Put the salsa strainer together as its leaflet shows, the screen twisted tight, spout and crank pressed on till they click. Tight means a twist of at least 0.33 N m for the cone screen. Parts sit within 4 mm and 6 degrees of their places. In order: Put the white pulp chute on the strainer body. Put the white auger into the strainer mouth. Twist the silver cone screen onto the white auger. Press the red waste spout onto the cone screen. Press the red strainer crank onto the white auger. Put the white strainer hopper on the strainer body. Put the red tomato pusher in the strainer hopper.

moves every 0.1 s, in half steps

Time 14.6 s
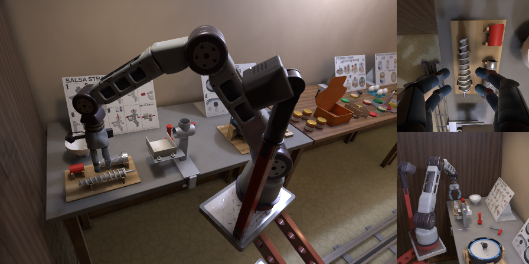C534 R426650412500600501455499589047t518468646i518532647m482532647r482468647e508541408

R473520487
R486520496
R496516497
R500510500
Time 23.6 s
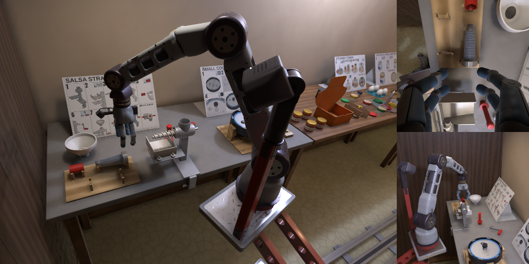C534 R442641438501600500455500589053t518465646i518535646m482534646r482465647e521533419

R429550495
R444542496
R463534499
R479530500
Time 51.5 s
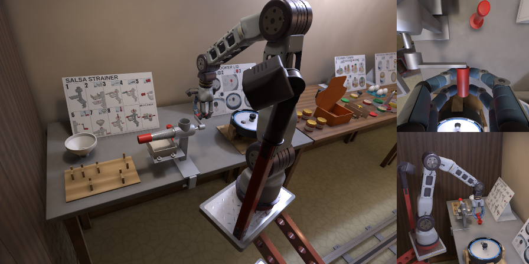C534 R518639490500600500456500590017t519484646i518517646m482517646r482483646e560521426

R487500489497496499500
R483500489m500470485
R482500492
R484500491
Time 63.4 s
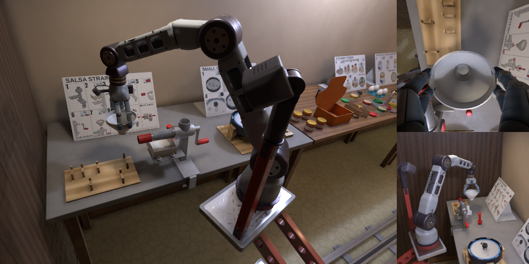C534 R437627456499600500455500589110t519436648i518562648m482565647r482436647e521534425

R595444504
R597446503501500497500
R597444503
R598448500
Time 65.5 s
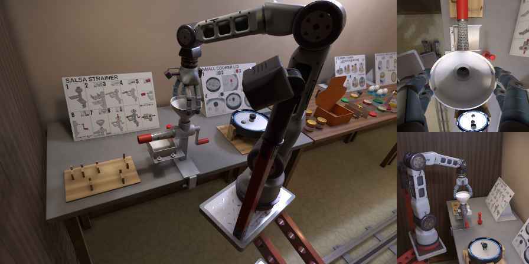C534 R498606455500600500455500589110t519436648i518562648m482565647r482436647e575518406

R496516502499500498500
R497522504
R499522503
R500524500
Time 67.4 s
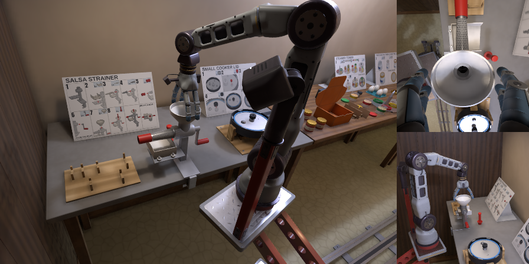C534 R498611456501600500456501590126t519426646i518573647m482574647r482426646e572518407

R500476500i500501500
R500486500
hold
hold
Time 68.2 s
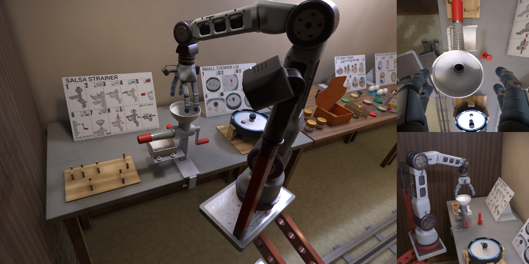C534 R495604460501600499456501590121t518431647i518569647m482569647r482431647e571518408

R456488571t500511500i500490500m500490500r500510500
R449492584t500509500i500490500m500490500r500511500
R447490587t500506500i500490500m500489500r500511500
R445490588t500505500i500490500m500490500r500511500
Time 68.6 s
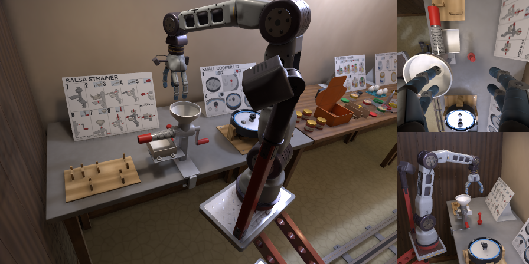C534 R484602477501600499456501590098t518442647i518556647m482556647r482444647e558520419

R448494585t500505500i500490500m500490500r500511500
R462520565501498502500t500506500i500490500m500489500r500511500
R479552541t500507500i500490500m500489500r500512500
R498580513503498501500t500508500i500490500m500489500r500512500
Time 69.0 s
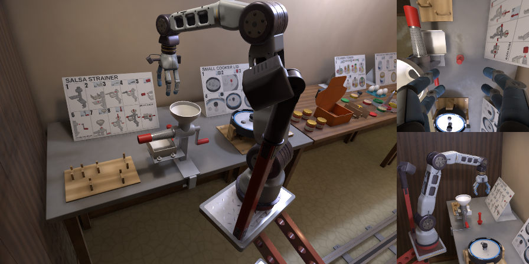C534 R477606489500600499455501589082t518449647i518546647m482545647r482455647e547524429

R510596493t500508500i500489500m500489500r500512500
R515594485t500508500i500489500m500489500r500512500
R515590485t500508500i500488500m500488500r500512500
R512576489t500509500i500488500m500488500r500512500
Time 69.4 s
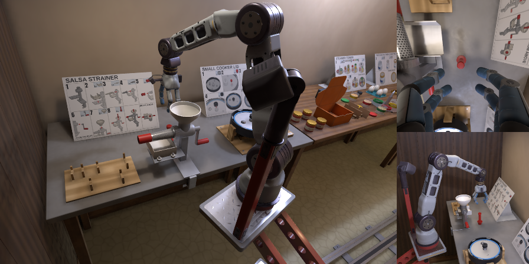C534 R480629486501600500454501589056t518460647i518532647m482531647r482471647e545525431

R509560491t500510500i500488500m500488500r500506500
R504542495t500511500i500494500m500494500r500506500
R503530496t500511500i500494500m500495500
R502522499t500511500i500497500
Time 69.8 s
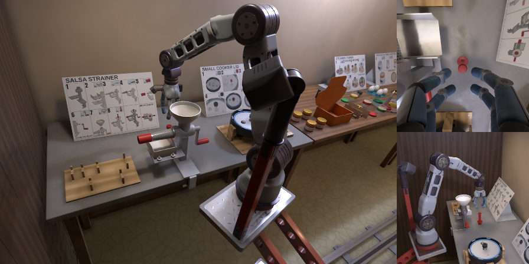C534 R481637485500600500454500589034t518473647i518523647m482522647r482478647e542526433

R500514500t500505499i500490498m500491498r500508498
R500506500t500514495i500477491m500477491r500523491
Rt500502500i500500499m500501500r500499500
Rr500494502
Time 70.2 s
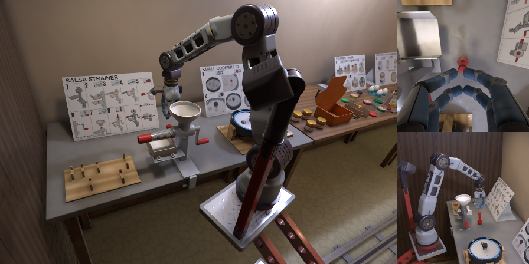C534 R481638485500600500454500589009t518483644i518508643m482508643r482492642e542527433

Ri500513504
R500504500
R499524498m500502500
R498546496
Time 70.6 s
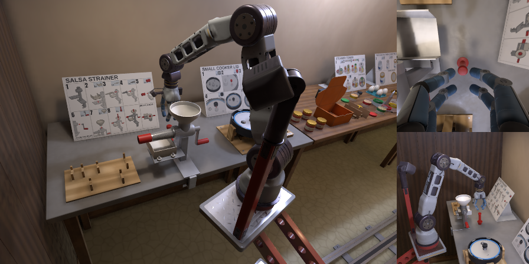C534 R481642485500600500454500589026t518479647i518521646m482521647r482480647e541527434

R498554496
R499550498
R500542500
R500534500
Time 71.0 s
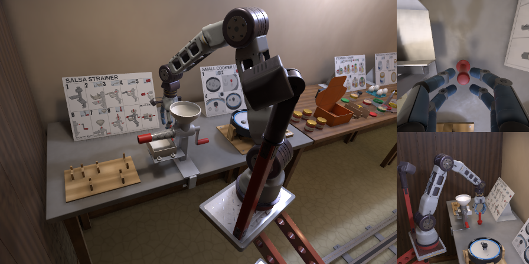C534 R481652485501600500454501589026t518479647i518521646m482521647r482480647e537530437

R498522501
R500514500
hold
R500502500
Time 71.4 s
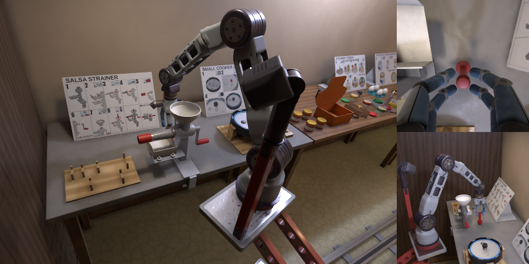C534 R480654485500600500454500589026t518479647i518521646m482521647r482480647e535531439

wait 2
R500502500t500502500i500499500m500498500r500502500
Rt500506500i500495500m500495500r500505500
hold
Rt500506500i500495500m500495500r500505500
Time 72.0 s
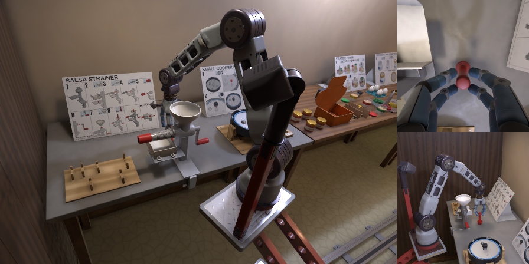C534 R480655485500600500454500589020t518482647i518519647m482518647r482482647e535531439

Rt500506500i500495500m500495500r500505500
Rt500505500i500495500m500495500r500505500
Rt500505500i500495500m500495500r500505500
Rt500505500i500495500m500495500r500506500
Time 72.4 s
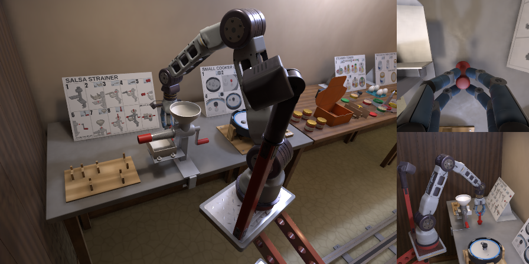C534 R480655485500600500454500589006t518490647i518512647m482512647r482488647e535531439

Rt500505500i500495500m500495500r500506500
Rt500505500i500495500m500495500r500506500
Ri500495500m500494500
Rt500504498i500496498m500495498r500505498
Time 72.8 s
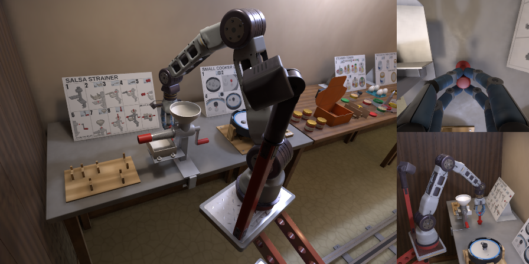C534 R480655485500600500454500589000t518494648i518509647m482509648r482492648e535531439

R500498500t500509496i500489495m500488495r500512495
R500474500t500512494i500483492m500483491r500518491
R501444497t500513493i500482491m500481490r500519490
R503418496t500512494m500482491
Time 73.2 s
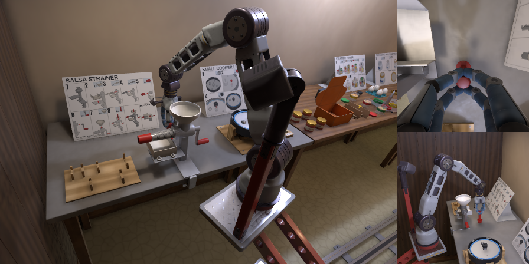C534 R480651485500600500454500589000t519496647i518507646m482507647r482495647e538529436

R503402496r500517491
R506392494
R507388492
R507388492
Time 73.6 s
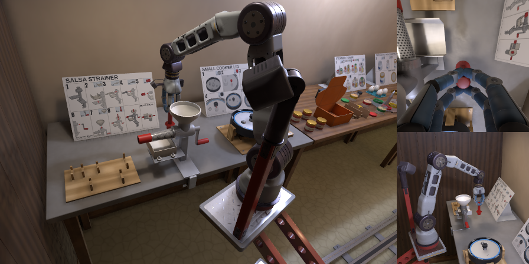C534 R482627484500600500454500589000t519496646i518507646m482506646r482495646e547524429

R507388492
R507388492
R507388492
R506390490
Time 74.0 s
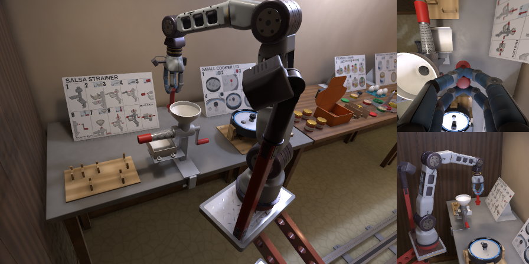C534 R483603482500600500454500589000t519496646i518507646m482506646r482495646e554521423

R509390486
R517398468
R529414448
R539448429500502500500
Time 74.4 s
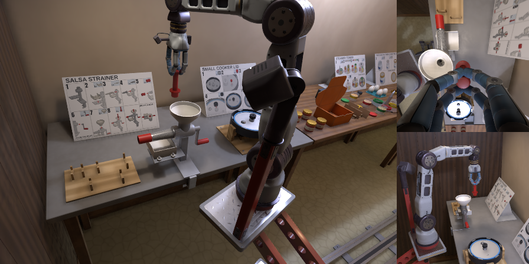C534 R487581475500600500454500589000t519496646i518507646m482506646r482495646e561519416

R544488417
R542526421
R536550436
R526558455
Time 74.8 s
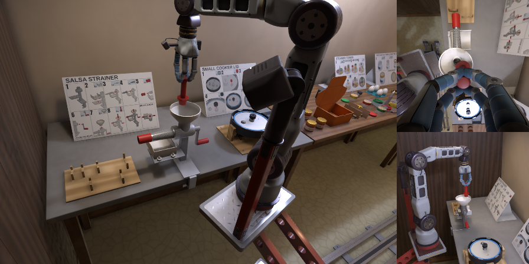C534 R495583461500600501455499589000t519496646i518507646m482506646r482495646e574518406

R516554471
R507544487
R502534495
R501524497
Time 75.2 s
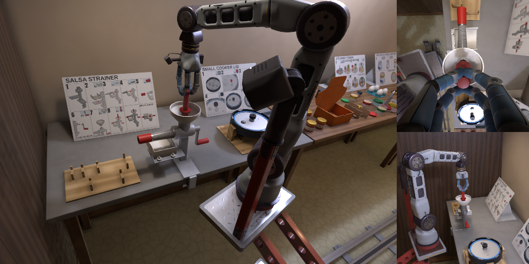C534 R498594455500600500455500589000t519496646i518507646m482506646r482495646e576518405

R500514500
R500506500
hold
R500500500
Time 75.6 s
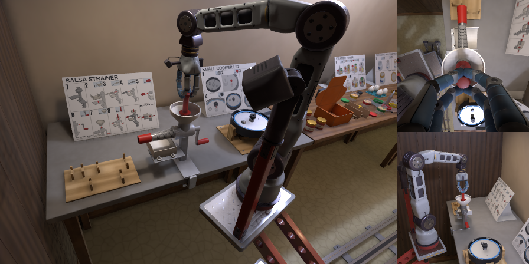C534 R498596455500600500455500589000t519496646i518507646m482506646r482495646e576518405

hold
hold
R501506502
R501514502500498500500
R500518500
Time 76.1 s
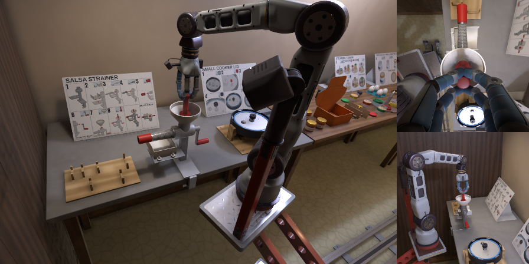C534 R498598456500600500454500589000t519496646i518507646m482506646r482495646e576518405

R500516500
R500518500
R500520500
R500522500
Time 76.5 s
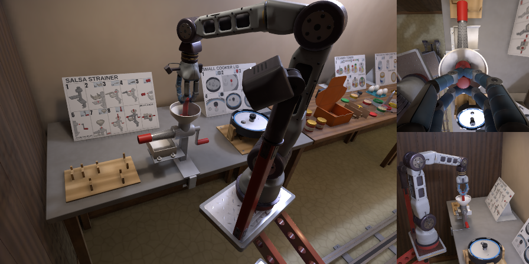C534 R498602456500600500454500589000t519496646i518507646m482506646r482495646e575518405

R500524500
R500516500
hold
hold
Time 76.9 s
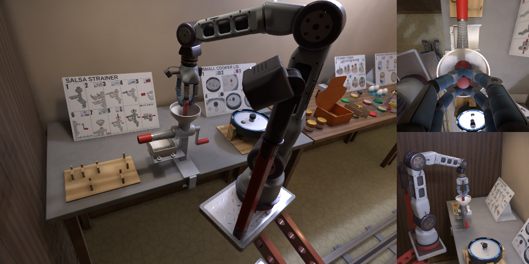C534 R498605456500600500454500589000t519496646i518507646m482506646r482495646e574518406

R500502500t499508495i500486493m500487493r500513493
Rt499495499i500501498m500501498r500498498
R500502500t499479500i500517500m500518500r500481500
Rt500475501i500524501m500524501r500475501
Rt500475501i500526501m500525501r500473501
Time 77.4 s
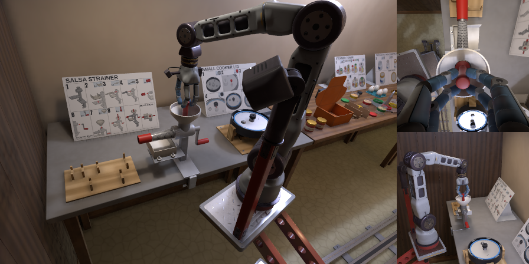C534 R498605456500600500454500589023t518479646i518518646m482518646r482483646e574518406

Rt500489500i500514500m500513500r500485500
Rt500497500i500504500r500495500
hold
Rt500501500m500499500
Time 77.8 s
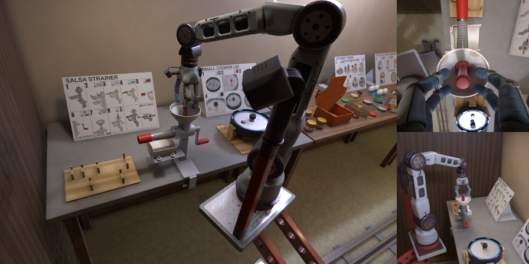C534 R498605456500600500454500589046t519469647i518531647m482531646r482469647e574518406

R500496500t500501500r500501500
R500480500
R500460500
R500444500
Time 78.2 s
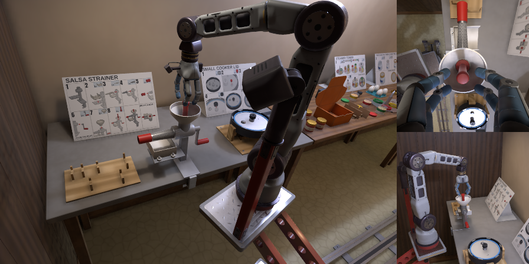C534 R498600456500600500454500589045t519469647i518531647m482530646r482469647e575518405

R500436500
R500434500
R502438499
R500450500
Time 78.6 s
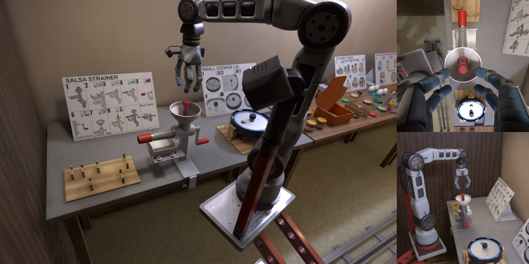C534 R498586456500600500455500589045t519469647i518531647m482530646r482469647e577518404

R500464500
R500482500
hold
hold
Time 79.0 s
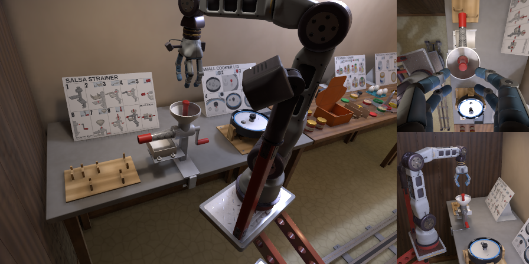C534 R498583456500600500455500589045t519469647i518531647m482530646r482469647e577518404

hold
hold
hold
hold
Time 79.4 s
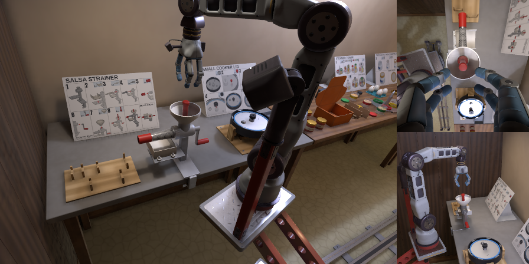C534 R498583456500600500455500589045t519469647i518531647m482530646r482469647e577518404

hold
hold
hold
hold
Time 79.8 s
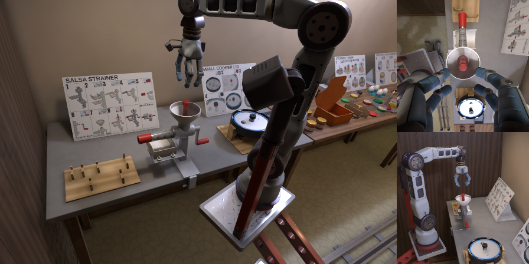C534 R498583456500600500455500589045t519469647i518531647m482530646r482469647e577518404

done
